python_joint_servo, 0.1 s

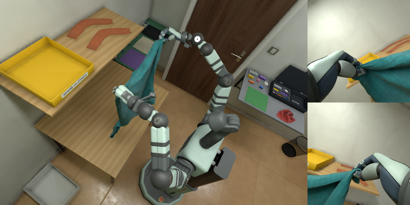R joints 165 26 33 59 18 -35 -10, 595 -220 794, 54 50 -68, 82 -12 56, 0, tips 12 33 105, 18 41 105, 4 41 105, -10 39 102. L joints 160 33 67 83 58 -3 -21, 559 162 727, 60 -28 -75, -80 -17 -57, 0, tips 12 -31 105, 18 -42 106, 2 -41 106, -11 -38 103. Torso joints 824. Base. Camera 252 547 1429, 17 -53 -83, -80 -57 20
right.servo_j([2.877, 0.459, 0.583, 1.037, 0.320, -0.613, -0.175])
right.gripper.move(0.000)
right.move_thumb(0.012, 0.033, 0.105)
right.move_index(0.018, 0.041, 0.105)
right.move_middle(0.004, 0.041, 0.105)
right.move_ring(-0.010, 0.039, 0.102)
left.servo_j([2.795, 0.572, 1.166, 1.451, 1.018, -0.053, -0.365])
left.gripper.move(0.000)
left.move_thumb(0.012, -0.031, 0.105)
left.move_index(0.018, -0.042, 0.106)
left.move_middle(0.002, -0.041, 0.106)
left.move_ring(-0.011, -0.038, 0.103)
torso.move(0.824)
base.move(0.000, 0.000, 0.000)

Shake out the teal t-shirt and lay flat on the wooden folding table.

right.servo_j([2.889, 0.483, 0.541, 1.110, 0.286, -0.501, -0.248])
right.move_thumb(0.018, 0.069, 0.084)
right.move_index(0.015, 0.020, 0.093)
right.move_middle(0.004, 0.031, 0.099)
right.move_ring(-0.010, 0.038, 0.102)
left.servo_j([2.842, 0.491, 1.131, 1.363, 1.011, -0.031, -0.454])
left.move_thumb(0.018, -0.069, 0.084)
left.move_index(0.015, -0.019, 0.093)
left.move_middle(0.005, -0.029, 0.099)
left.move_ring(-0.011, -0.039, 0.102)
